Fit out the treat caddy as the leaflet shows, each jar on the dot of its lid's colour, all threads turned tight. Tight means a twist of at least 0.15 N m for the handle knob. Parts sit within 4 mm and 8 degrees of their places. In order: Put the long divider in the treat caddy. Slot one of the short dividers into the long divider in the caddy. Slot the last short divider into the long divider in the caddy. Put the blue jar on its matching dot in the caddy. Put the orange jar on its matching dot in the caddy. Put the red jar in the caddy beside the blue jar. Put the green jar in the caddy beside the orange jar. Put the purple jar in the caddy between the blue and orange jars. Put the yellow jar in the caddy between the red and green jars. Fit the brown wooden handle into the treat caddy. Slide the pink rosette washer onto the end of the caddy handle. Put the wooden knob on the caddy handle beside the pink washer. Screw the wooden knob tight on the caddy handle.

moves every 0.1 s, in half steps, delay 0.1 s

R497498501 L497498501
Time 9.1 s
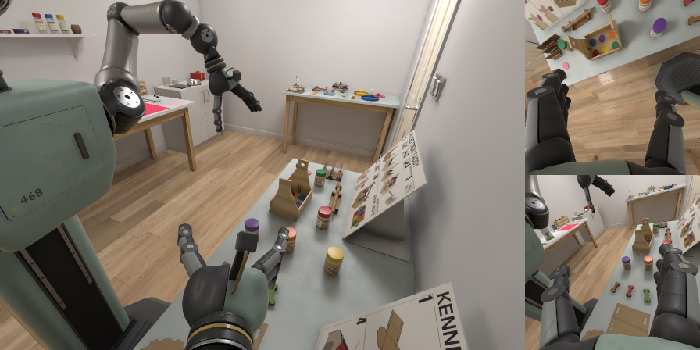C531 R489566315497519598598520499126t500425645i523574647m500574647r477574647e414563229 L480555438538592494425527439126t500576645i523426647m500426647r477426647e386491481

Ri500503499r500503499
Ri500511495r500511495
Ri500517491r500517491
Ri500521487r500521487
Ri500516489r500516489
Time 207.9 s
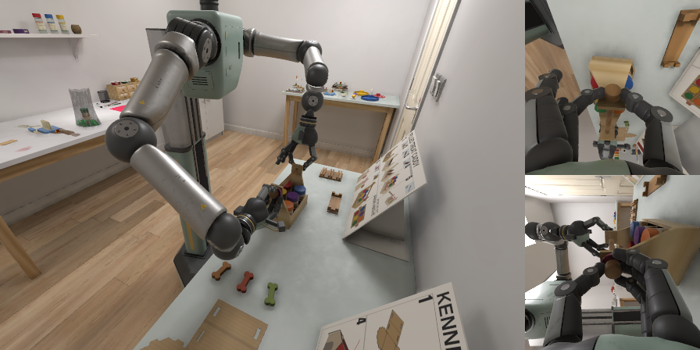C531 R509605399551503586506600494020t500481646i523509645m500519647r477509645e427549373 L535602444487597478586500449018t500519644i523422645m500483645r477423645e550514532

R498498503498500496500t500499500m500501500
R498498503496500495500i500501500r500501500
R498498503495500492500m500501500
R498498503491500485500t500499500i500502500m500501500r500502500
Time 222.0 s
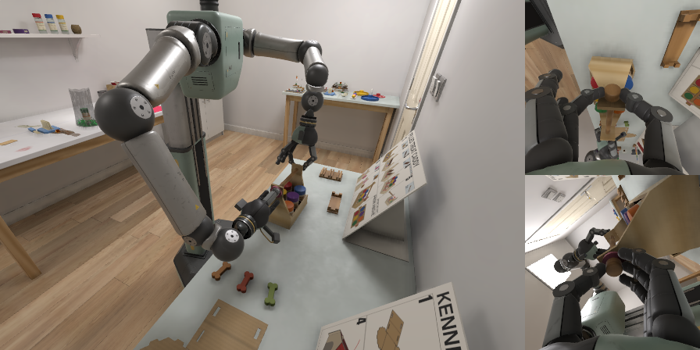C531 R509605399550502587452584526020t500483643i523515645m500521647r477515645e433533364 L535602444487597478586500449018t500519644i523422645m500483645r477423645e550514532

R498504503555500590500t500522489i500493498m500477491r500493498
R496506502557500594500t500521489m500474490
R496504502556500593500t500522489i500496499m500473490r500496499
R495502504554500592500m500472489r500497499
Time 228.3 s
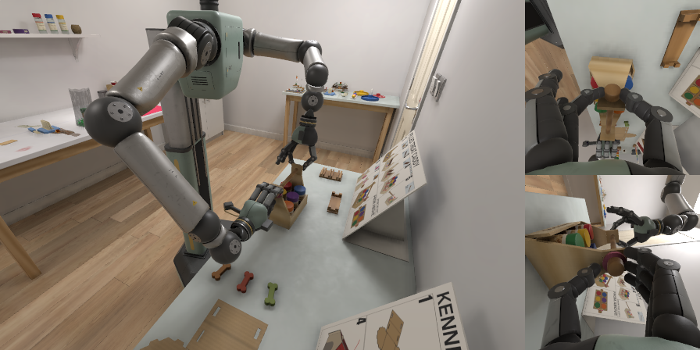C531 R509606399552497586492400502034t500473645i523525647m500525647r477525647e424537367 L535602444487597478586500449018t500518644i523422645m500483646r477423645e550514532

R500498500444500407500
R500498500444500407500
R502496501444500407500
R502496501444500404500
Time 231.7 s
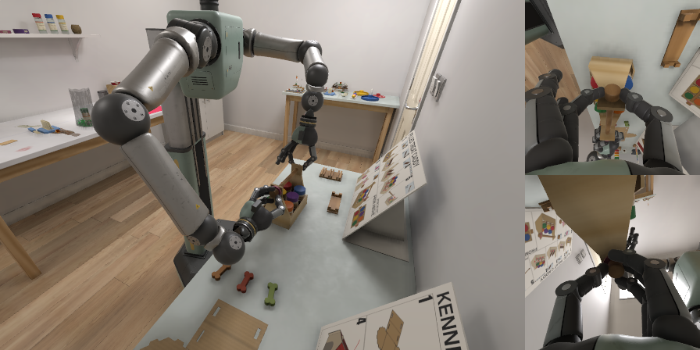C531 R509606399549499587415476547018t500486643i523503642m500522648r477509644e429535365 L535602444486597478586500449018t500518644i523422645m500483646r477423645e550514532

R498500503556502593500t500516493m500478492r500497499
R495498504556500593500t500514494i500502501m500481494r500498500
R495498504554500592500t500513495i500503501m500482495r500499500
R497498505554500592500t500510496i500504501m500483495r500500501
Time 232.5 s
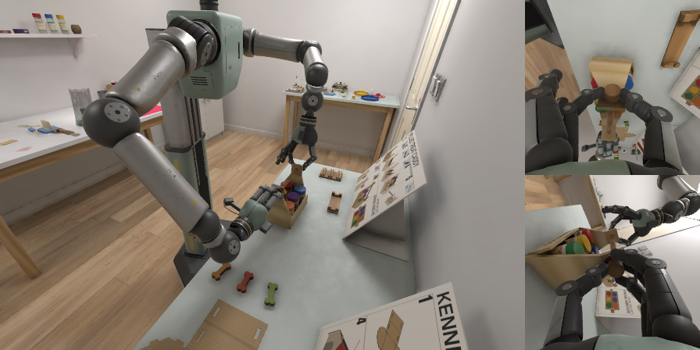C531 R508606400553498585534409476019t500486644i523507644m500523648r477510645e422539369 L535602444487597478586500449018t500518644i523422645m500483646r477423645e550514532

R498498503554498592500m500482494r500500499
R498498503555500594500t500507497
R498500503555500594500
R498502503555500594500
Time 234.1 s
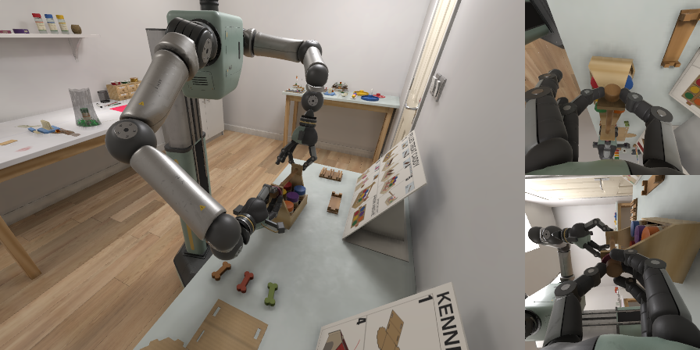C531 R509605399551502586502600497019t500483644i523506643m500520647r477507644e427550373 L535602444486597478586500449018t500518644i523422645m500483646r477423645e550514532

R498498503500500500500t500514495
Lm500542474
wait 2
R498496503500500500500
hold
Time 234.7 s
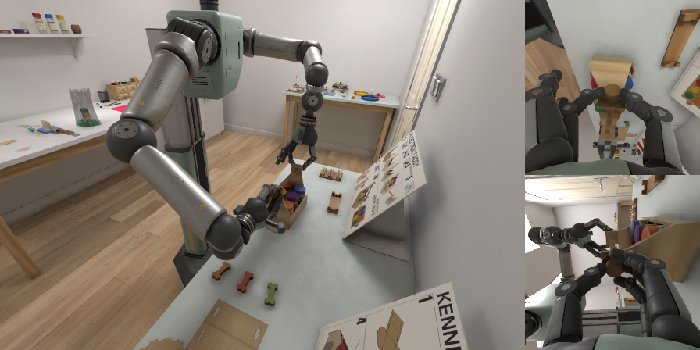C531 R509604399551502586501600497019t500483645i523506643m500521648r477507644e427550373 L535602444486597478586500449018t500518644i523422645m500483645r477423645e550514532

hold
R498498503
Rt500512495m500482494
R498498503498500499500t500506498m500491498
R499500506498500496500t500501500m500500501r500501500
R499502506496500495500t500499500i500501500m500501500
R497502505496500495500
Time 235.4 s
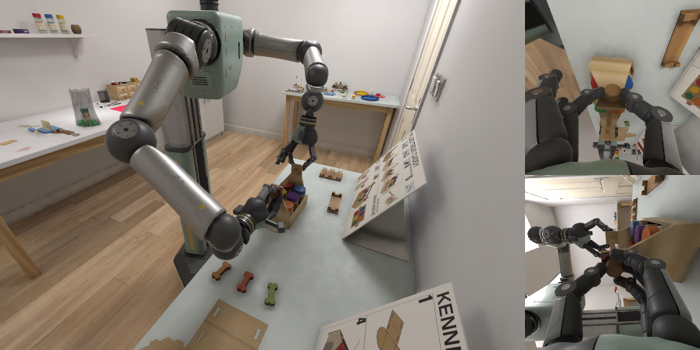C531 R509604399551502586502600496021t500482645i523506643m500521648r477507644e427550373 L535602444487597478586500449018t500518644i523422645m500483645r477423645e550514532

R497500505493500489500t500500499i500502500m500501499r500502500
R499498506486500477500t500500499i500503500m500502499r500502500
R497498505473500456500t500497499i500507501m500505500r500507501e491482492
R497498505458500430500t500492499i500514502m500507500r500513502
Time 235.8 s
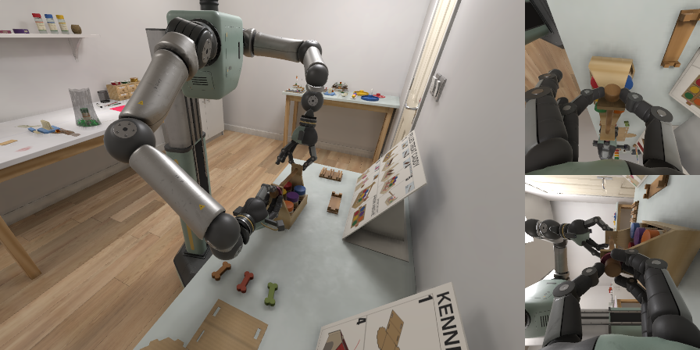C531 R509605399551502586512599490025t500480645i523507643m500522647r477509644e426550373 L535602444487597478586500449018t500518644i523422645m500483645r477423645e550514532

R494498506450500418500t500492499i500514502m500504499r500513502
R495498504447500414500t500495500i500511502m500501499
R498498503447500411500t500499500m500498499r500505501
R498500503448500412500i500503501m500498500r500503501
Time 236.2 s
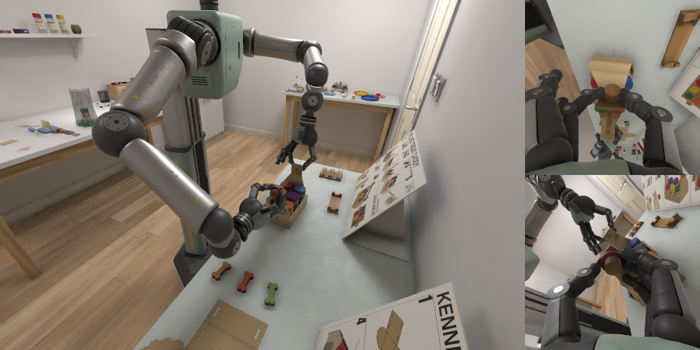C531 R509605399552502585562567460037t500473644i523521646m500527647r477522646e423545371 L535602444487597478586500449018t500518644i523422645m500483645r477423645e550514532

R496500502448500412500
R495500504448500412500i500501500
R498500503447500414500i500501500
R499502502447502414500
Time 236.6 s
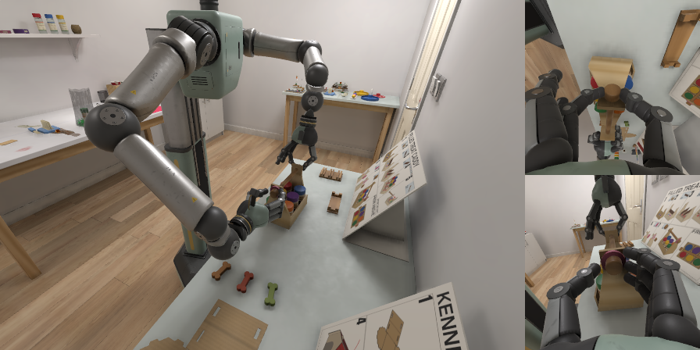C531 R508605400553500585585495447035t500473644i523524647m500525647r477524647e421541370 L535602444487597478586500449018t500518644i523422645m500483645r477423645e550514532

R499502502447502411500
R499500502448500412500
R501498503454500422500
R501498503461500437500
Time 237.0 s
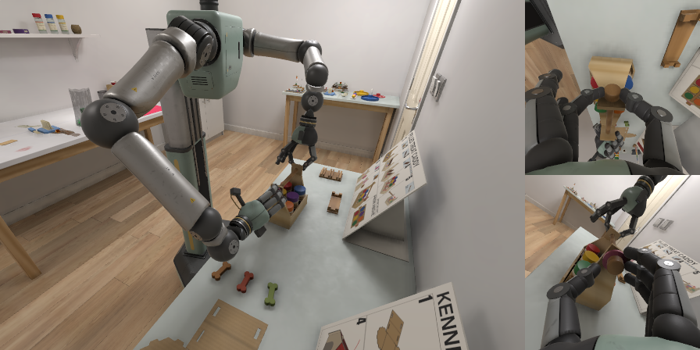C531 R508606400553499585557427463035t500473644i523525647m500525647r477524647e422538369 L535602444487597478586500449018t500518644i523422645m500483645r477423645e550514532

R499500502472500457500
R499500502485500474500
R498498503493500489500
R498498503498500496500
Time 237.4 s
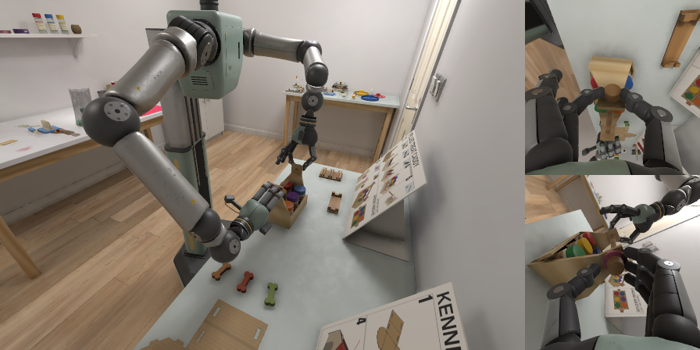C531 R509606400552498585527405481035t500473644i523525647m500525647r477524647e423538368 L535602444487597478586500449018t500518644i523422645m500483645r477423645e550514532

hold
hold
Rt500499501r500499500
R499496502501500503500t500503501i500496500r500496500
R499494502503500507500t500506500i500493500r500492500
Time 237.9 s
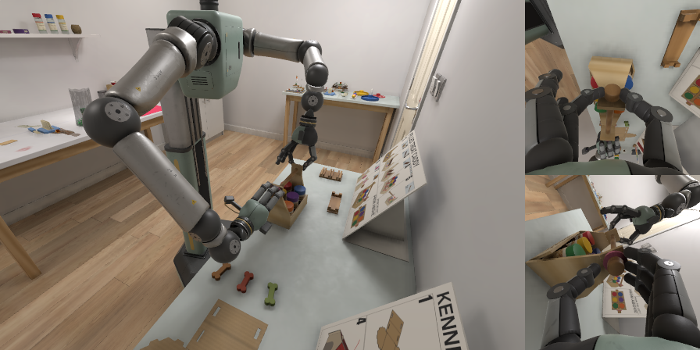C531 R509606400552498585525405482035t500473645i523525647m500526647r477524647e423538368 L535602444487597478586500449018t500518644i523422645m500483645r477423645e550514532

R499494502509500512500t500510500i500490500r500495500
R496494502512500522500t500505500i500495500r500495500
R496494502520500536500t500505500i500495500r500495500
R498496503530500551500t500505500i500497500
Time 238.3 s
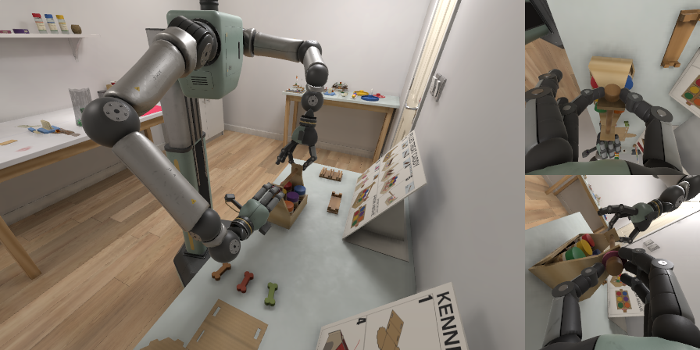C531 R508606399553498585535409476028t500480645i523517647m500525647r477518647e423537368 L535602444487597478586500449018t500518644i523422645m500483645r477423645e550514532

R498496503543500571500t500508498i500496499m500495499r500497499
R498496503553500589500t500518492i500490496m500488497r500491496
R498496503556500596500t500524488i500487495m500485496r500488495e497510505
R499494502558500597500t500521489i500490496
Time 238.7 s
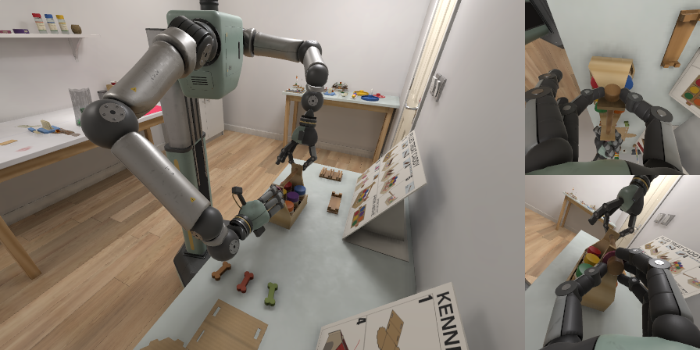C531 R508605400553499585573450454021t500485644i523512645m500524646r477512646e421539369 L535602444487597478586500449018t500518644i523422645m500483645r477423645e550514532

R499494502558500597500t500518491m500482495
R502496501557500598500t500514493i500498500m500479494r500498500
R502496501557500598500t500512495i500500501m500480495r500500501
R502496501558500597500t500511496i500501501m500481495r500502501
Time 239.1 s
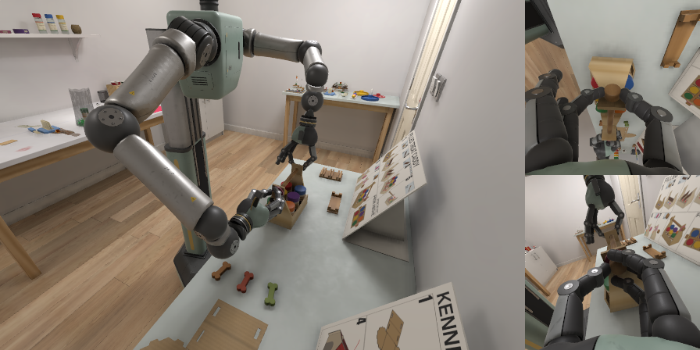C531 R508605400553501585580533449020t500489643i523502642m500527647r477503642e421543371 L535602444487597478586500449018t500518644i523422645m500483646r477423645e550514532

R502498501558500597500t500510496i500502501m500484496r500502501
R502502501556498596500t500508496i500503501m500487496r500503501e528514501
R501502503547498580500t500507497i500504502m500489497r500503502
R501502503536500564500t500507497r500504501
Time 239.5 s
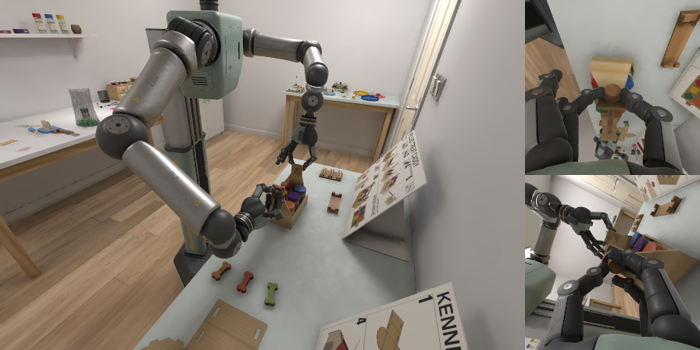C531 R509604399552502585531593479020t500487644i523503643m500524647r477505643e424547372 L535602444487597478586500449018t500518644i523422645m500483645r477423645e550514532

R500502504520500536500i500504502m500491498r500503501
Rm500492498
hold
hold
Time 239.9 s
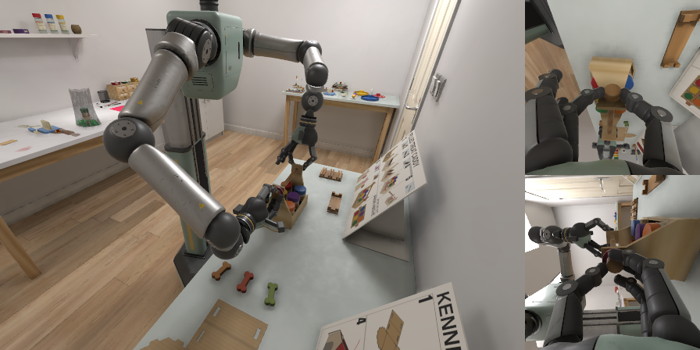C531 R509604399551502586502600497020t500485644i523504643m500523646r477508645e426549373 L535602444487597478586500449018t500518644i523422645m500483645r477423645e550514532

R498498503500500500500
hold
Rt500510497i500502501m500491498r500499500
hold
R498498503500500500500
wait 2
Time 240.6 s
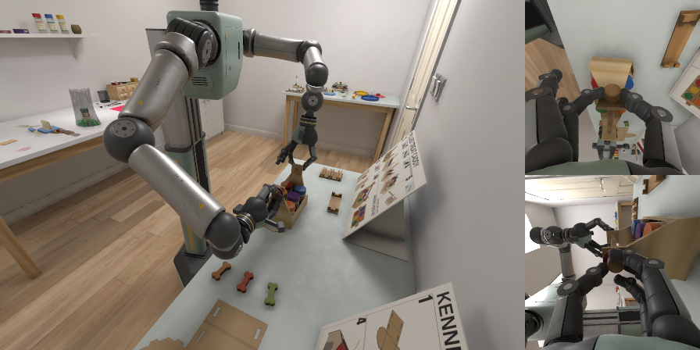C531 R509604399551502586501600498020t500486645i523504644m500524647r477508645e426549373 L535602444487597478586500449018t500518644i523422645m500483645r477423645e550514532

Ri500501500m500489497
Rt500506498m500492498
R500502504496500495500t500502499i500501500m500498499
R499504506494500494500t500499500m500501500
R499504506496500495500r500501500
R497502505495500492500i500502501m500502500r500502500
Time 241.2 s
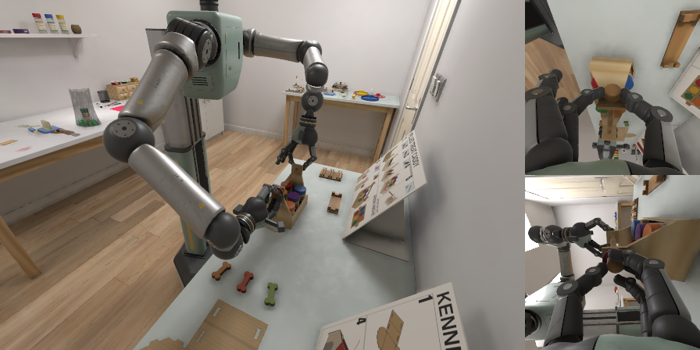C531 R509604399551502586503600496022t500484645i523504643m500524647r477508645e426549373 L535602444487597478586500449018t500518644i523422645m500483646r477423645e550514532

R498500503489500484500t500500499i500503501
R497500505479500469500t500498499i500506501m500504500r500504500
R497500505464500440500t500493499i500515502m500506500r500510501
R497498505451500419500t500489500i500518503m500508500r500514502
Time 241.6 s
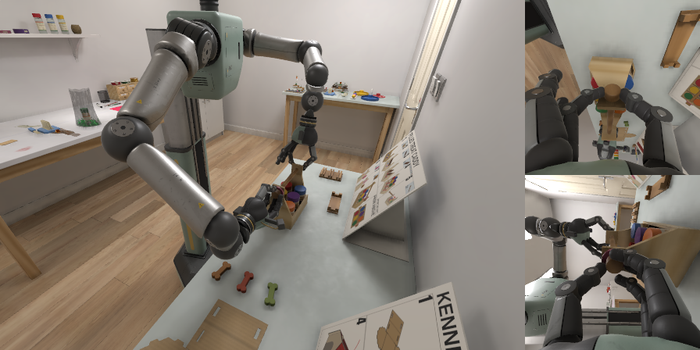C531 R509604399551502586516598488026t500482645i523506644m500526647r477510645e425548372 L535602444487597478586500449018t500518644i523422645m500483646r477423645e550514532

R495498504447500411500i500518502m500505500
R495498504445500410500t500495500i500509501m500502500r500508501
R497500505447500411500t500499500m500499500
R498500503448500409500m500498500
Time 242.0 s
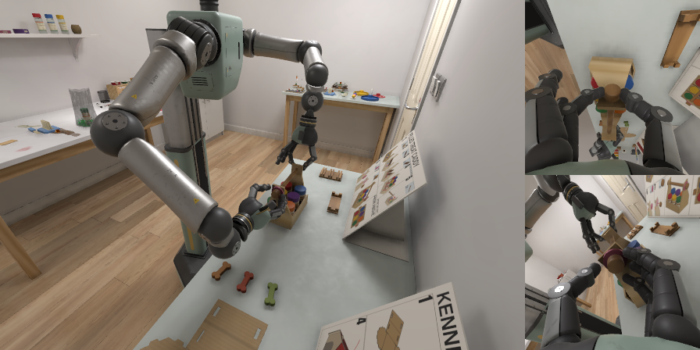C531 R509605399553502585569557456042t500473645i523525646m500533647r477523646e422544371 L535602444487597478586500449018t500518644i523422645m500483646r477423645e550514532

R496500502446500408500m500497500
R496500502447500411500m500497499
R498500503448500412500m500496499
R500500504447500411500m500497500
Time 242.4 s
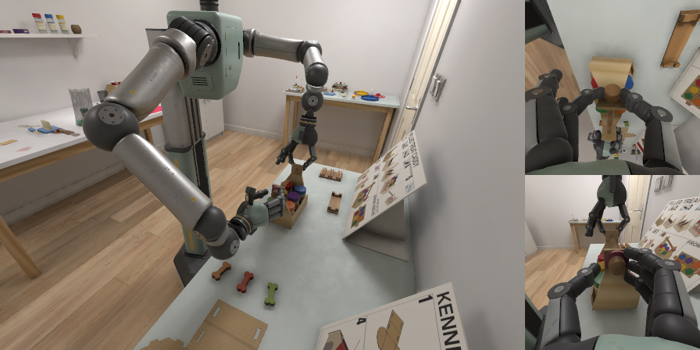C531 R508605400553500585583482448039t500473645i523525646m500530647r477525646e421541370 L535602444487597478586500449018t500518644i523422645m500483646r477423645e550514532

R499502502447502411500m500497500
R499502502445502410500m500497500
R499500502447500411500
R502498501447500411500m500498500
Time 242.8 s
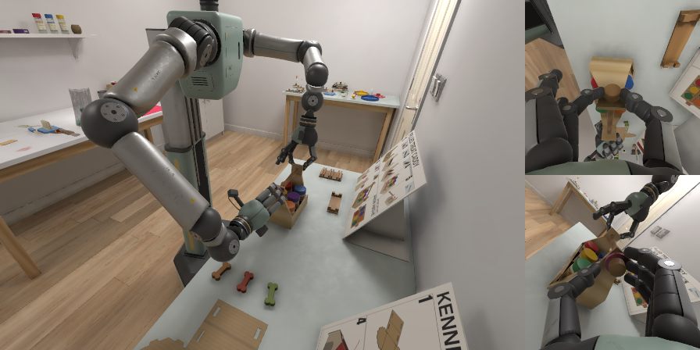C531 R508606400553499585547417469036t500473645i523525646m500527646r477525646e422538368 L535602444487597478586500449018t500518644i523422645m500483646r477423645e550514532

R503498499447500411500
R502498501448500412500
R499498502456500426500
R499500502466500444500
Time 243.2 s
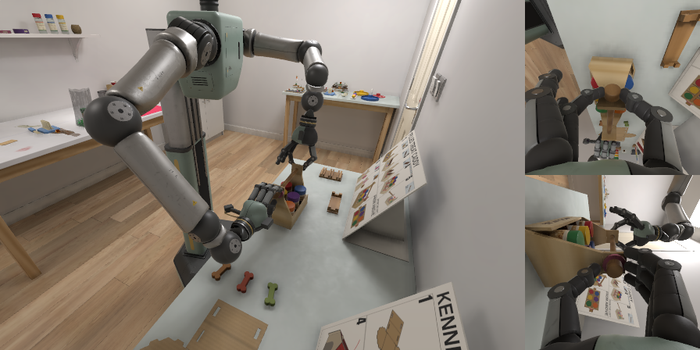C531 R509606399551497586482402507034t500473645i523525646m500525646r477525646e425537367 L535602444487597478586500449018t500518644i523422645m500483646r477423645e550514532

R499498502479500466500
R499498502490502482500
R499498502495502492500
hold
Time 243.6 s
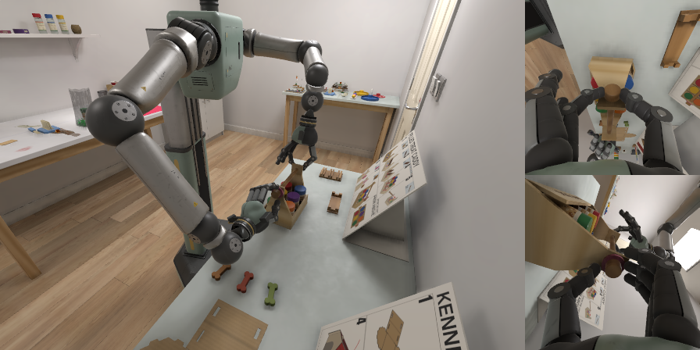C531 R509606399551497586455414524034t500473645i523525646m500525646r477525646e426536366 L535602444487597478586500449018t500518644i523422645m500483646r477423645e550514532

hold
R498498503500500500500
Rt500504500i500497500m500497500r500496500
Rt500507500i500494500m500493500r500493500
R501498503501500503500t500510500i500491500m500490500r500490500
R501500503t500512500i500489500m500489500r500489500
